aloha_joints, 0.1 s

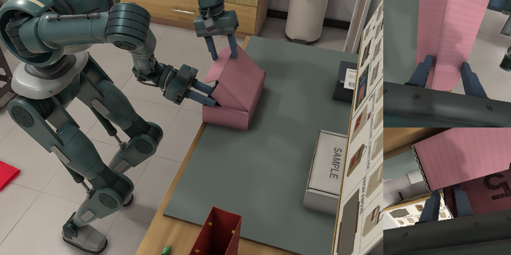R joints 111 9 -142 126 -163 95 150, 490 -91 87, 97 -4 -24, 6 99 8, 26. L joints 108 21 -98 100 89 -82 -11, 482 34 150, 30 0 -95, -95 0 -30, 51. Torso joints 301. Base. Camera 755 -1030 851, -25 70 -67, 94 33 0
[1.890, 0.369, -1.719, 1.743, 1.557, -1.424, -0.199, 0.46, 1.930, 0.149, -2.470, 2.199, -2.850, 1.657, 2.613, 0.24, 0.301, 0.000, 0.000, 0.000]

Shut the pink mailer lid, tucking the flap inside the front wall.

[1.888, 0.371, -1.721, 1.744, 1.555, -1.422, -0.198, 0.46, 1.932, 0.155, -2.453, 2.287, -2.842, 1.740, 2.624, 0.24, 0.301, 0.000, 0.000, 0.000]
